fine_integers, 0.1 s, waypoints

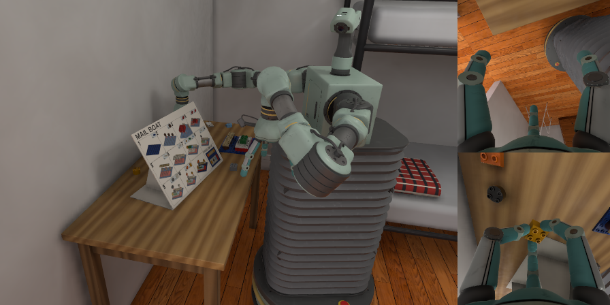R 609 -372 84, 0 -1 -100, -86 51 -1, 24, tips 0 -15 144, 20 9 146, -21 9 146. L 300 287 258, 0 0 -100, 0 -100 0, 142, tips 0 82 147, 71 -41 147, -71 -41 147. Base. Camera 447 1121 714, -4 -89 -44, -100 3 2
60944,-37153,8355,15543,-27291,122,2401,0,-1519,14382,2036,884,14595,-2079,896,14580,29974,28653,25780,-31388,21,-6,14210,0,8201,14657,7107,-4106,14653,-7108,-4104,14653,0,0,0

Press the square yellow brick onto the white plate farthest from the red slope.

52993,-35652,10067,21877,-22286,248,959,0,15,13542,-1048,-346,12696,911,-427,12753,29998,28631,25775,-31426,5,20,14210,0,8202,14656,7108,-4107,14653,-7108,-4104,14653,47,22,0
